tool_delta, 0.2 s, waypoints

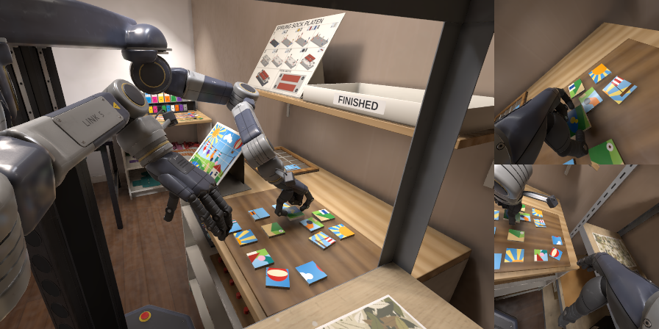R -91 283 401, 0 100 0, 97 0 -26, 96, tips 15 -12 123, 21 106 124, 4 106 125, -13 107 122, -28 104 102. L 140 422 635, 0 100 0, -90 0 -43, 28, tips 16 -18 107, 16 -77 108, 6 -45 64, -10 -42 58, -22 -41 53. Base. Camera 458, 0 39 92, 100 -1 0

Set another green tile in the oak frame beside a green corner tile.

R500500500500500500500 L448475500500500469485t500496499i501506498m500500500r500500500l500500500 B500500500
